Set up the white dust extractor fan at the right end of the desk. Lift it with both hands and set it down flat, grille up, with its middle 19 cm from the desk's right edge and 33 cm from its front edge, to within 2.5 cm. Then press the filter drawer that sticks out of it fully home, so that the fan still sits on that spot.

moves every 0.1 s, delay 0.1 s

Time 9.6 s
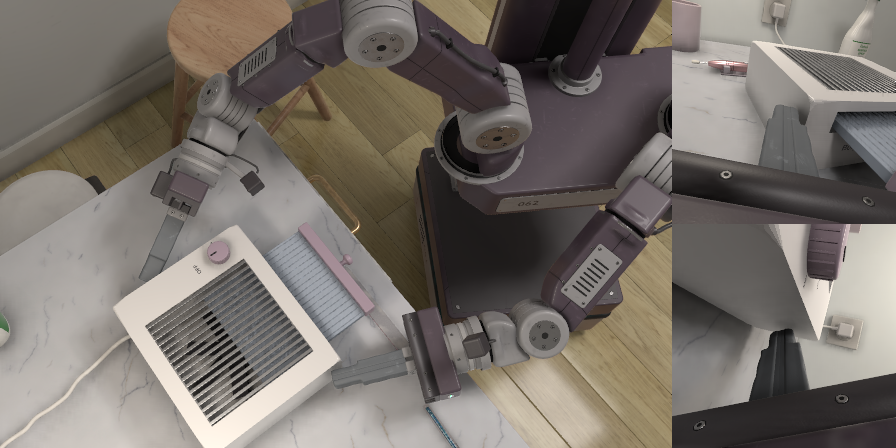C565 R433730336459533415518411457000e513670398 L497730301403514479479499598000e606702360

R515468493 L490466514
R515468493 L490467514
R514475492 L490474514
R513484492 L489483514
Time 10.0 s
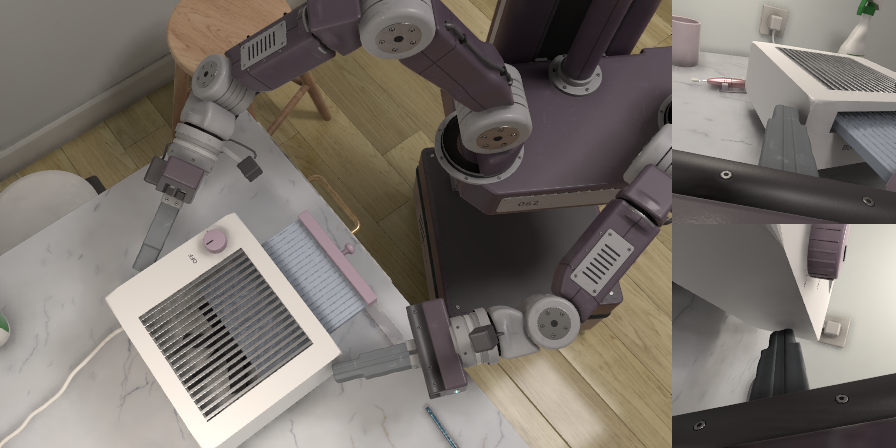C565 R434719336459533415517412457000e518666399 L498719301403515480479499598000e607698361

hold
hold
hold
R507495495 L485496520
R501495498 L480497526
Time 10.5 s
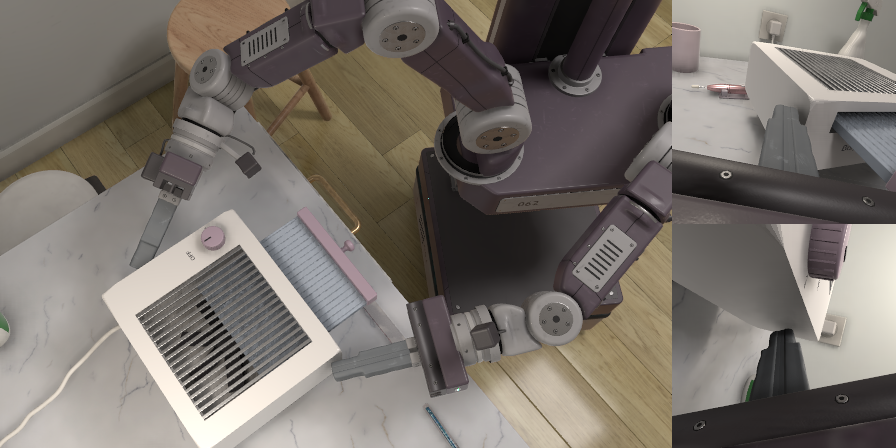C565 R434718336459533415518412457000e519666399 L497718301403514479479499598000e607698361

R493496501 L473497533
R487496503498495500500 L469496537499504501500
R485496504 L467496540
R485496504 L467497540
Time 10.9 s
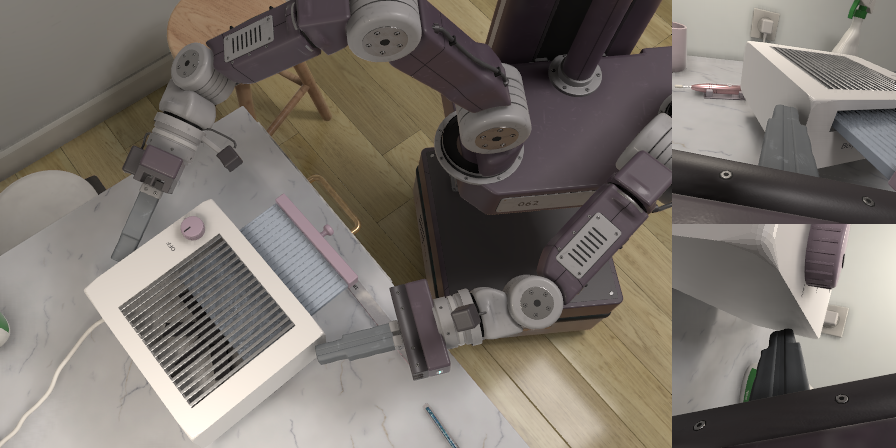C565 R424718340459533415517412457000e511672400 L490718309403514480479499598000e602697366

R486496504498495500500 L467497540499504501500
R486497504 L467497540
R487498504 L468499540
R488501504498494500500 L468502540
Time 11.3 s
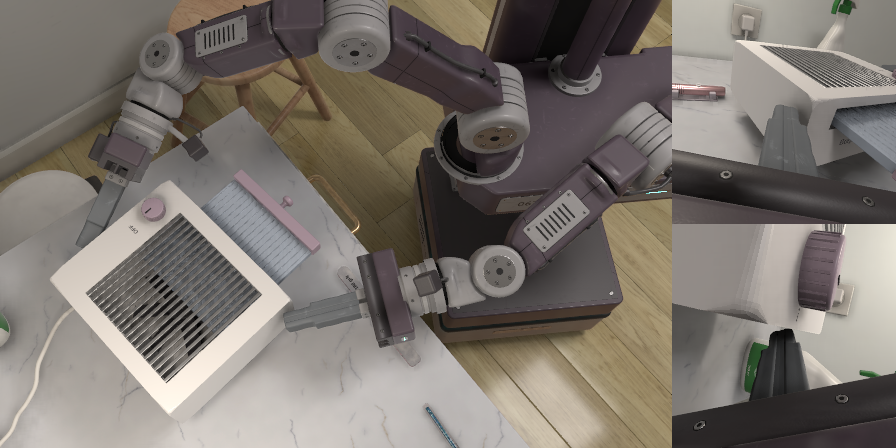C565 R412718344457533416517412456000e502681402 L480719320403514480480500598000e597700371

R489507503 L470508538
R493513501498494500500 L472513536
R499516499 L478518531
R506516497 L484519527
